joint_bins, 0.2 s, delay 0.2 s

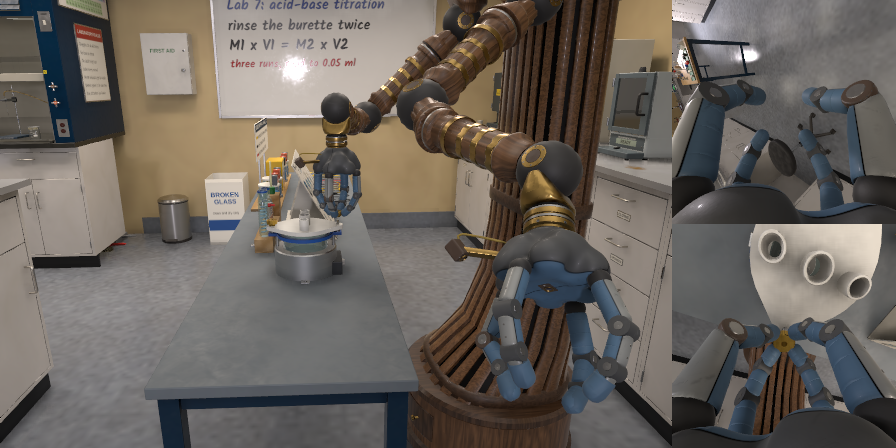R joints 8 45 -76 92 44 -101 -169, 560 138 180, 0 0 -100, -47 -88 0, 22, tips 0 -21 178, 21 0 178, 1 21 178, -20 0 178. L joints 24 58 89 77 -21 -48 -2, 439 1034 218, 30 68 -67, 54 -70 -46, 70, tips 0 45 179, 45 0 179, 0 -45 179, -45 0 179. Torso joints 482. Base. Camera 707 1437 522, -11 -95 -28, -99 11 -1

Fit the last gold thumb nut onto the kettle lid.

128 130 125 127 130 131 129 10 128 128 128 128 128 128 128 128 128 128 128 128 128 128 128 129 127 127 128 92 128 128 128 128 128 128 128 128 128 128 128 128 126 128 128 128
